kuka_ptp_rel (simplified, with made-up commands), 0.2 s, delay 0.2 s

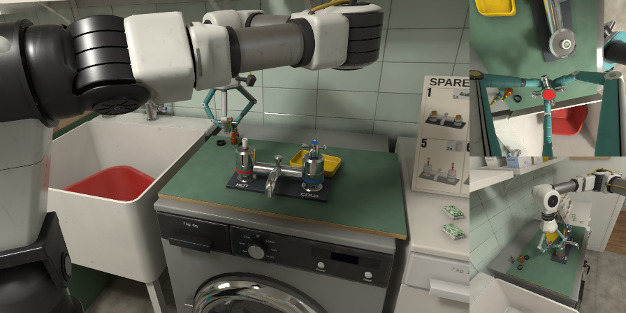R joints 53 90 -54 108 -91 88 98, 389 -449 975, 0 0 -100, -17 98 0, 19, tips 0 -15 167, 15 9 167, -14 8 167. Torso joints 394. Base. Camera -461 -253 1383, 85 -21 -48, -27 -96 -6

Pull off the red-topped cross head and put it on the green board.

PTP_REL {A1 1.22, A2 -5.30, A3 -3.25, A4 -5.05, A5 -2.96, A6 -1.72, A7 -0.25}
GRIP(4.6)
